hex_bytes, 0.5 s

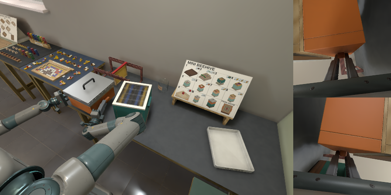R -304 771 709, 13 1 99, 0 -100 1, 19. L -526 770 828, 79 1 62, -1 100 -1, 19. Base. Camera 902, 1 71 71, 100 -1 0

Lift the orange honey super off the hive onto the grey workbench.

8194EB7FC800800800FFF7EEB0C7EC800800800FFF800800800
